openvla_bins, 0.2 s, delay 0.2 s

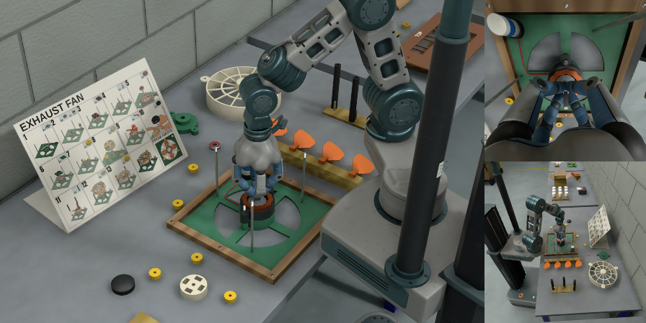R 33 65 1736, 0 78 62, 14 62 -77, 4, tips 0 -11 156, 13 0 157, 0 12 156, -10 0 157. Base. Camera 2024, 0 -78 -63

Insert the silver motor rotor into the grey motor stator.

128 128 128 128 128 128 22 128 126 128 130 128 128 128 131 128 125 128 128 128 128 128
